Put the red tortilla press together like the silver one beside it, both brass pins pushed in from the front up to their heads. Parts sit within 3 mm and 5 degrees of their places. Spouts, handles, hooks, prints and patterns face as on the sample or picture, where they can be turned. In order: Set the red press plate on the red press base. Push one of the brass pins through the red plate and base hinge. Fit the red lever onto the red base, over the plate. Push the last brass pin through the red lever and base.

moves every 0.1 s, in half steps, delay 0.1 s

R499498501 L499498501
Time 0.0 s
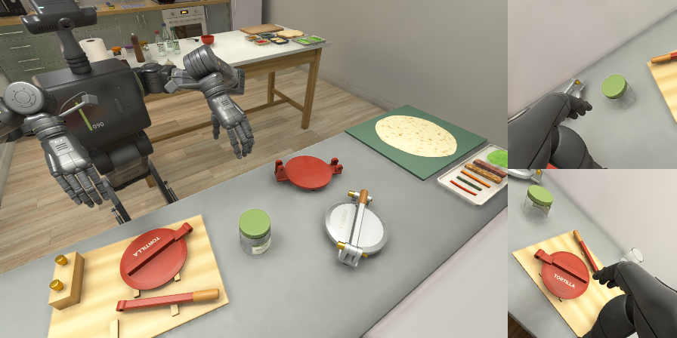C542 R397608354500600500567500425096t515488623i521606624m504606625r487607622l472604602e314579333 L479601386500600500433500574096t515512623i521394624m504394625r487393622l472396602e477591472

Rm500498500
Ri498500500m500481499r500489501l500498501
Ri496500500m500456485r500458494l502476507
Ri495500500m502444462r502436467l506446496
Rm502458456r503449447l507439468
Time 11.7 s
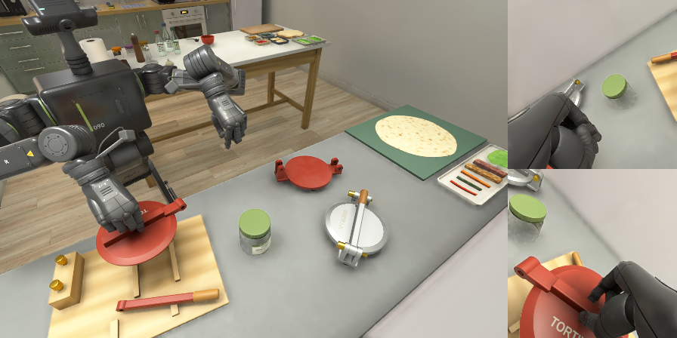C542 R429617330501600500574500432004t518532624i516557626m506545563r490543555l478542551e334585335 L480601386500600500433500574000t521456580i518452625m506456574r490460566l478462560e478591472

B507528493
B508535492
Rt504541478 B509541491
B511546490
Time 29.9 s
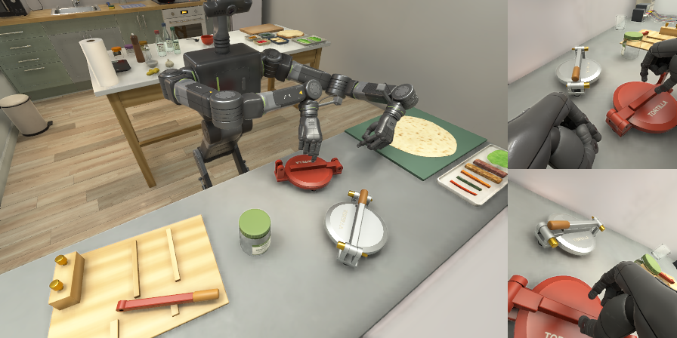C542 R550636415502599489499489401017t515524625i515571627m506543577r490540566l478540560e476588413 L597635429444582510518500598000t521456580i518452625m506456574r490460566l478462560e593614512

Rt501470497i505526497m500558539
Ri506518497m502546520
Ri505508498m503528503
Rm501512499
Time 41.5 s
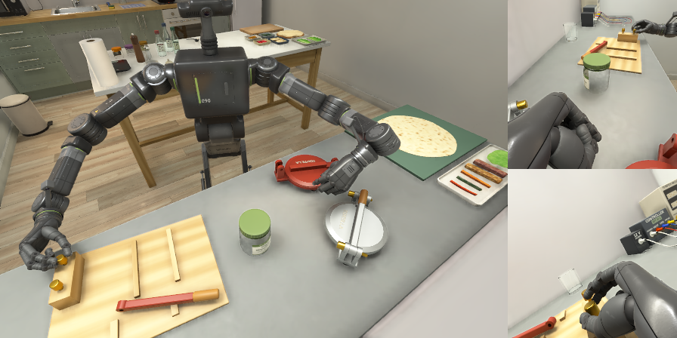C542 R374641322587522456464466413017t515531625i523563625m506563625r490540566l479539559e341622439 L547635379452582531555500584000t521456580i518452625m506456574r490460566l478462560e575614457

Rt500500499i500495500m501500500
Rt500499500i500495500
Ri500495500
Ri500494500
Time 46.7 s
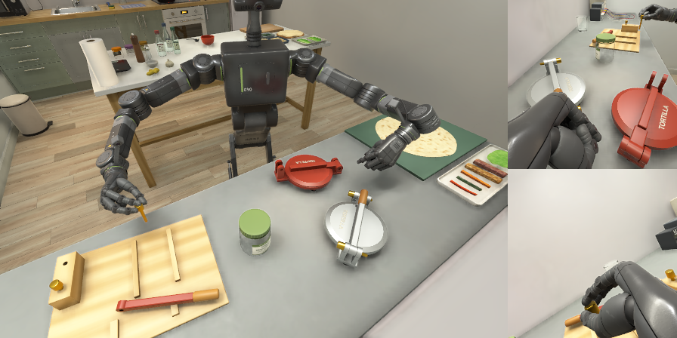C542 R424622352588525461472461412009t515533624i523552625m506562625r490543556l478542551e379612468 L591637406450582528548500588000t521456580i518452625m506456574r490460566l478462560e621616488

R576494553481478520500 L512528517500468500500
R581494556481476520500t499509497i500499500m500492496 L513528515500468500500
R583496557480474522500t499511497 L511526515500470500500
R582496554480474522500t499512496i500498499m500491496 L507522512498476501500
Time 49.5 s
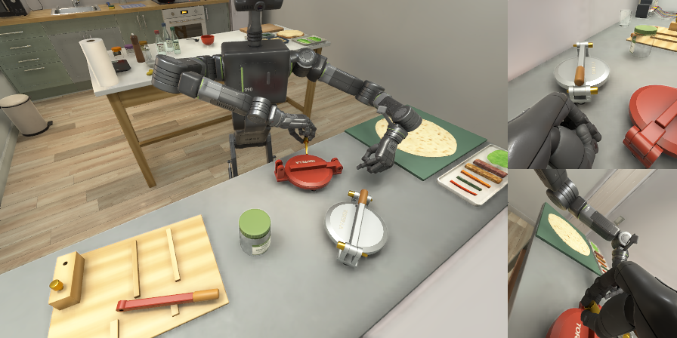C542 R548632437542590493590460519008t515534624i523552625m506562625r490543556l478542551e432570437 L594646410444582511519500598000t521456580i518452625m506456574r490460566l478462560e628619505

R578520553484482515500
R566526540484482515500
R552538525484482515500e584514510
R539546509486482515500e564540499
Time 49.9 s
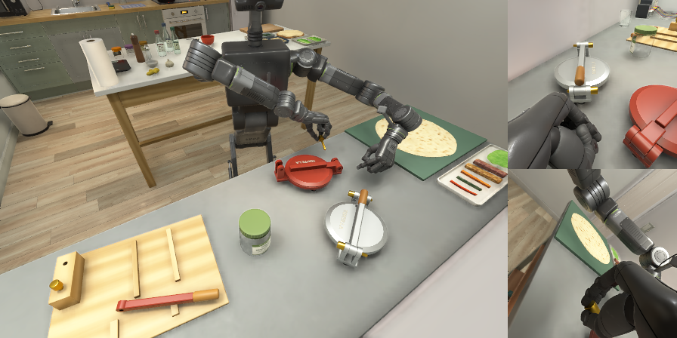C542 R565638447532594487590474536008t515534624i523552625m506562625r490543556l478542551e457562440 L594646410444582511519500598000t521456580i518452625m506456574r490460566l478462560e628619505

R529546499489484514500e548548495
R521540497489486512500e538544497
R513530499492490508500e528540496
R506516499495496505500t499508498i500500499m499492497e515526497
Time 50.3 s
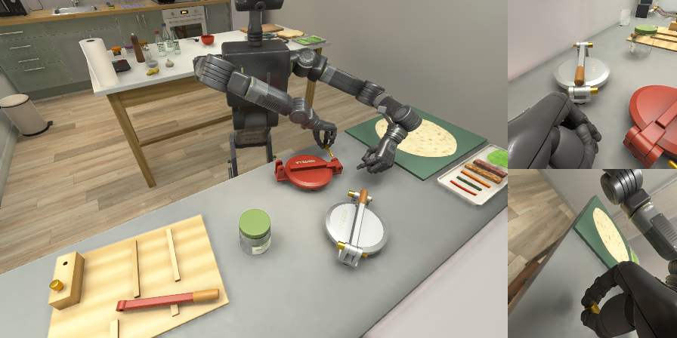C542 R571649446524595483587487548008t515534624i523552625m506562625r490543556l478542551e468571439 L594646410444582511519500598000t521456580i518452625m506456574r490460566l478462560e628619505

R502504500496498501500
hold
Ri500500501
hold
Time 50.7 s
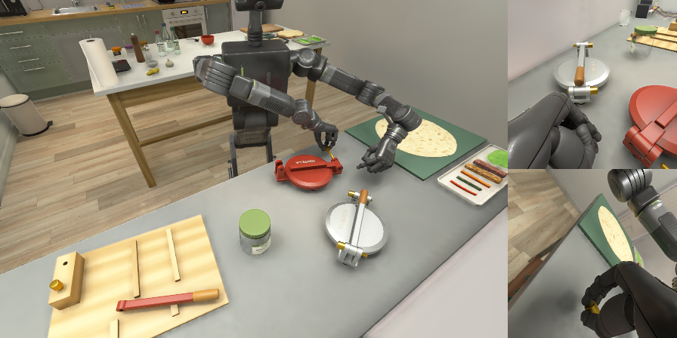C542 R572650446523595481586489549009t515534624i524552624m505562625r490543556l478542551e470574439 L594646410444582511519500598000t521456580i518452625m506456574r490460566l478462560e628619505

hold
hold
R496498501 L498498501
R493498503 L498498500
hold
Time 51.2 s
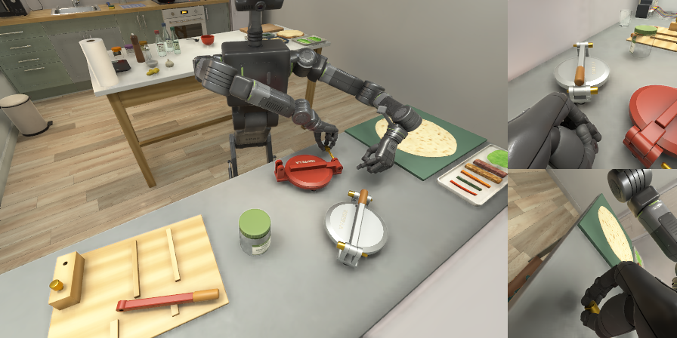C542 R572650446523595481586489549009t515534624i524552625m505562625r490543556l478542551e470574439 L594646410444582511519500598000t521456580i518452625m506456574r490460566l478462560e628619505

hold
hold
R498498500 L491500502
R499496496 L481506502
R497496493e497514495 L467514500
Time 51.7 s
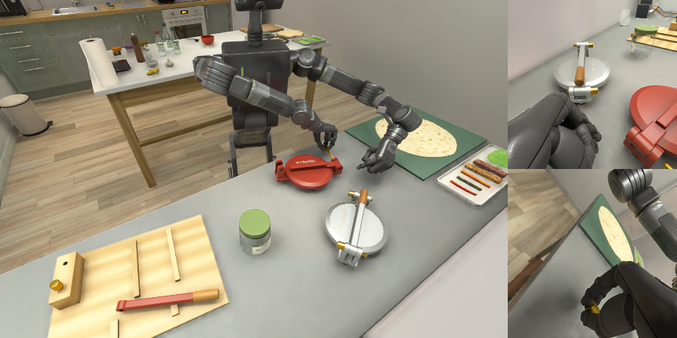C542 R571650446523595481586489549009t515534624i524552625m505562625r490543556l478542551e469574439 L593646410444582511519500598000t521456580i518452625m506456574r490460566l478462560e627620505

R498496491499502498500e493516494 L457520500
R498496491e495516495 L453524499
R500496492e497518495 L454522502
R499498494e499518496 L466518506
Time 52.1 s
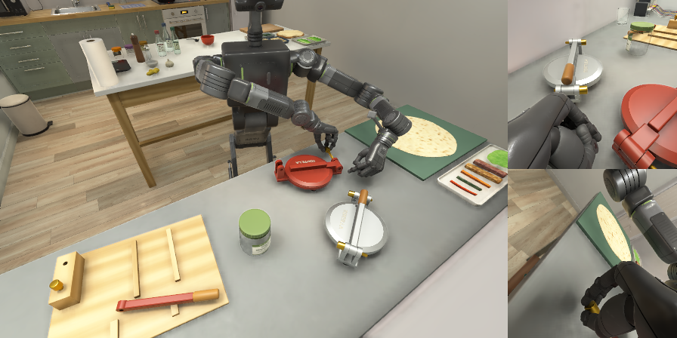C542 R571650443524595480587488548009t515534624i524552625m505562625r490543556l478542551e467578437 L585651409444582511519500598000t521456580i518452625m506456574r490460566l478462560e626623504

R499498496e501518496 L475514510
Ri500499499 L486508509
Rt499510497i499498499m500491496 L492506506
Rt499511497i499497499 L495502503
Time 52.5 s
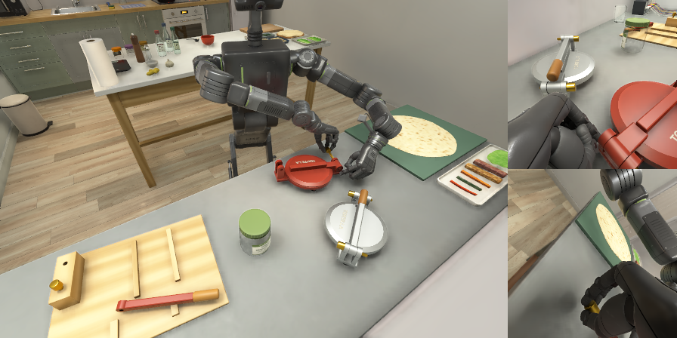C542 R572650443524595480587488549008t515534624i524553625m505562625r490543556l478542551e467580437 L580654411444582511519500598000t521456580i518452625m506456574r490460566l478462560e626623505

Rt499512496m500490495
hold
Rt498511496
hold
R497496493500504500500 L499498504
R496496489500508498500e496500499 L498498508
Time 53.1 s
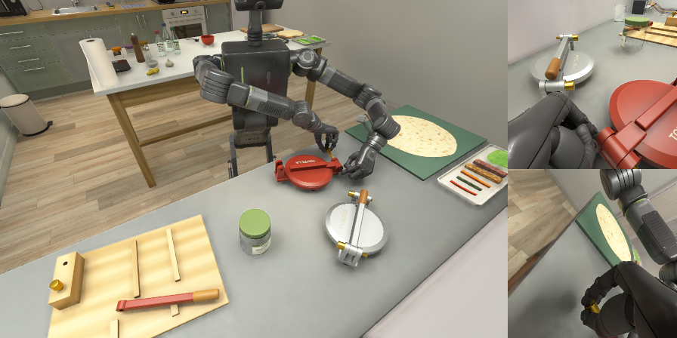C542 R572650443524595480587488549008t515535624i523552625m506563625r490543556l478542551e467580437 L580655411444582511519500598000t521456580i518452625m506456574r490460566l478462560e626624505

R496494483503516497500e494498499 L499498514
R496494474503522495500e498488501 L500498516i500501500
R495494468503524495500e498488501 L498500516i500503499
R496494464503524495500e496490501 L499502514
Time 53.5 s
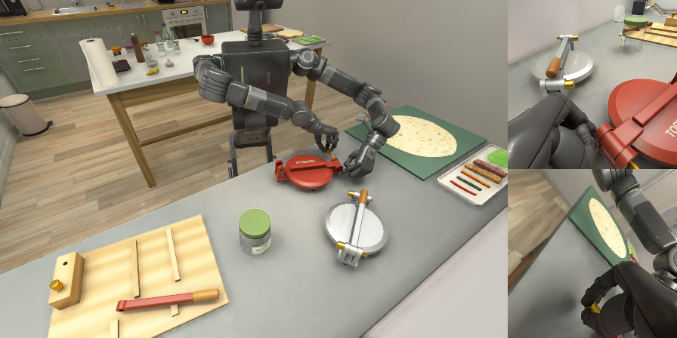C542 R572650441524595481591485538008t515536624i524553625m506564625r490543556l478542551e466578437 L581654413443582510518501598000t521456580i517446626m506456574r490460566l478462560e627623508

R497494460501518494500e496498499 Li500506498
R497496460500512498500e495510497 Li501511497
R497498462t502511497i499496498m499491498e497518495 Li502513496
R497498470498506500500e495520495 Li502515496
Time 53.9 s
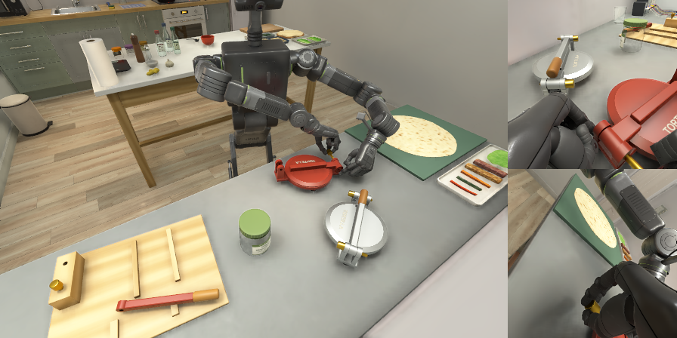C542 R572649438524595481594482529008t513536624i524552625m507565625r490543556l478542551e465579436 L581654414443582509518501598000t521456580i516442627m506456574r490460566l478462560e628623509

R497496477e497510497 Li503518495
Rt502509497i498495498m499488496 Li503520494
Li504521493
Li504521493
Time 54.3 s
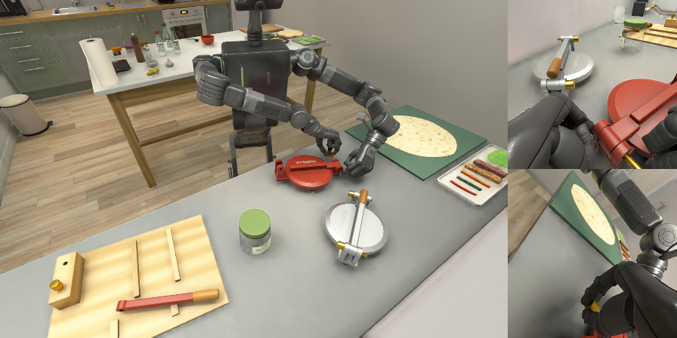C542 R572649436524595481594482528008t514537624i524553625m507566627r490543556l478542551e464581436 L581654413443582509518501598000t521456580i515441627m506456574r490460566l478462560e628622508

Li504523492
Li503525491
hold
Li505526490
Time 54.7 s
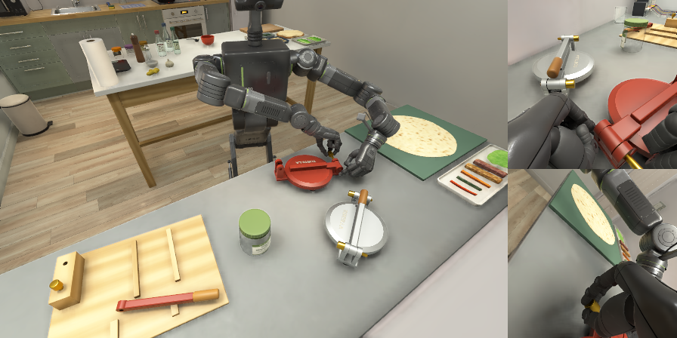C542 R572649436524595481594482528008t514537624i524553625m507566627r490543556l478542551e464581436 L581654413443582509518501598000t521456580i515442627m506456574r490460566l478462560e628623508

Li505525490
Li505526489
Li505527489
L497502512i506527488
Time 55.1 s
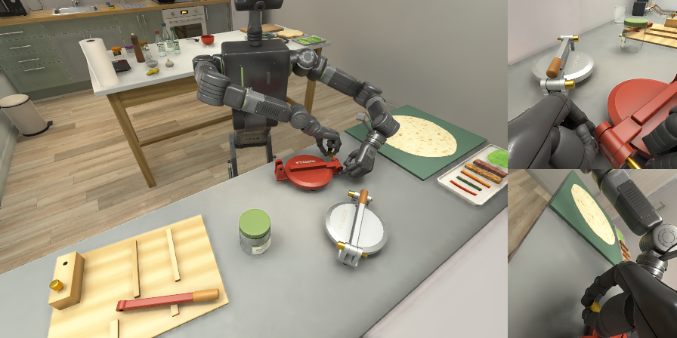C542 R572649436524595481594482528008t514537624i524553625m507566627r490543556l478542551e465581436 L581654413443582509518501598000t521456580i516445626m506456574r490460566l478462560e628623508

R495496485 Li506527488
hold
Li506526487
Ri498496498m499487494 Li506527487
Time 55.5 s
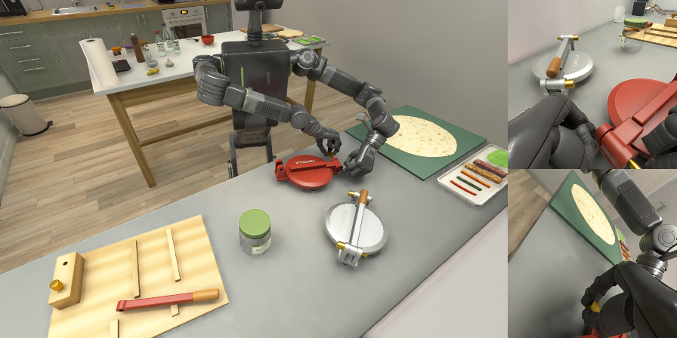C542 R572649436524595481594482528008t514537624i524553625m507566627r490543556l478542551e465581436 L581654413443582509518501598000t521456580i517449626m506456574r490460566l478462560e628623509

R496496481498502500500
R497496477496500499500e495522495 L497500512i506527486
R499496471496498501500i499496499m499488496e495534495 L497500514
R498496465496498501500e495540495
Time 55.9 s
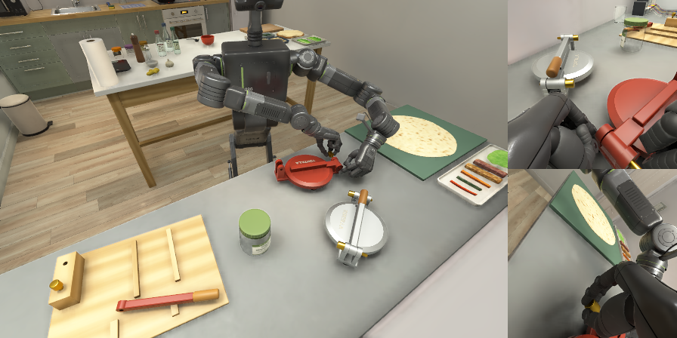C542 R572650435524595481594482529008t514537624i524553625m507566626r490543556l478542551e464584435 L581655413443582509518501598000t521456580i517451625m506456574r490460566l478462560e628623509

R499496461496498501500e495540497 Li506526486
R499498461496496501500e502538499
R499498461496496501500t500508497m499487494e502534500
R499498463496496499500e504534501
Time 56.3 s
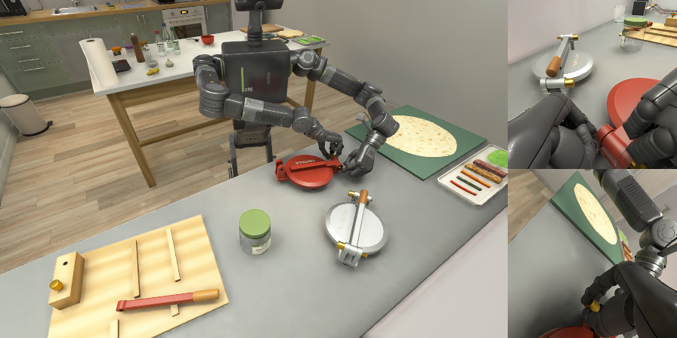C542 R573650431524595481593483533008t515537623i524554625m507566626r490543556l478542551e464592435 L581655414443582510518501598000t521456580i517452625m506456574r490460566l478462560e628623509

R499498463494498499500t501509497i498494498m499489497e506528501
R499498463e506522501 Li506527486
hold
R495498468496504499500
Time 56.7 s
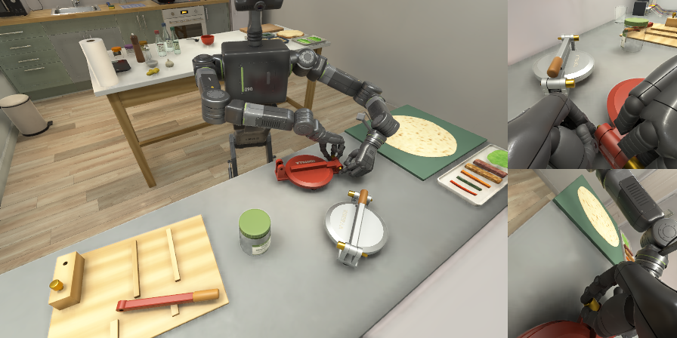C542 R574650428524595482591484538008t517539623i526556626m507567627r490543556l478542551e465598435 L581654413443582509518501598000t521456580i516448626m506456574r490460566l478462560e628623509

Li507530485
hold
R493500476
R492500484 L494502509i507531484
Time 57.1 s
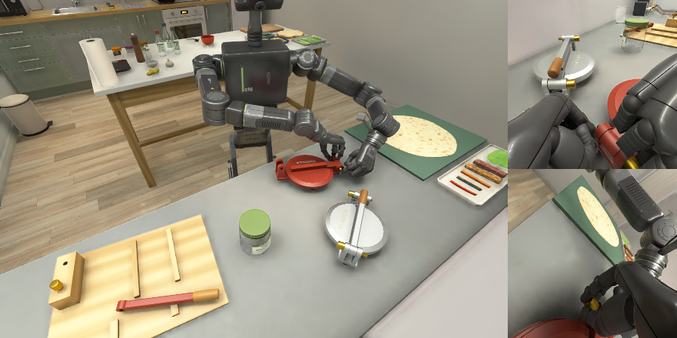C542 R574650428525595482591484538008t518539623i526556626m507567627r490543556l478542551e465599435 L581654413443582509517501598000t521456580i516448626m506456574r490460566l478462560e628623509

R492500492t499505498i497495498m499492497e496502499 L495502503
R492500498t500501500i499499500m500498500e496508499 L497500495i507530484
R493498503t501499500i501501500m500501500e498508500 L500498492
R495498503t501498500i501502500m500501500e502508500 L501492494
